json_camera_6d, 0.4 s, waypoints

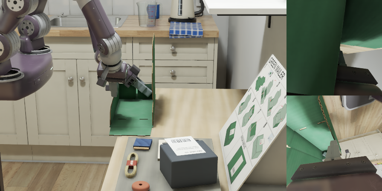R -100 -12 1671, 3 68 73, -99 -9 12, 0. L 20 -14 1868, 77 63 10, 12 -30 95, 7. Base. Camera 1380, -1 -95 -30
{"right": {"position": [-0.100, -0.012, 1.671], "rotation": [-0.149, 0.726, -0.672, -0.988, -0.090, 0.122], "gripper": 0.000}, "left": {"position": [0.020, -0.014, 1.868], "rotation": [-0.623, 0.721, 0.304, 0.120, -0.296, 0.948], "gripper": 0.007}, "base": [0.000, 0.000, 0.000]}

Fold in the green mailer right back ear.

{"right": {"position": [-0.075, -0.015, 1.636], "rotation": [-0.586, 0.697, -0.413, -0.801, -0.423, 0.423], "gripper": 0.000}, "left": {"position": [0.019, -0.005, 1.871], "rotation": [-0.609, 0.733, 0.304, 0.119, -0.294, 0.948], "gripper": 0.007}, "base": [0.000, 0.001, -0.001]}
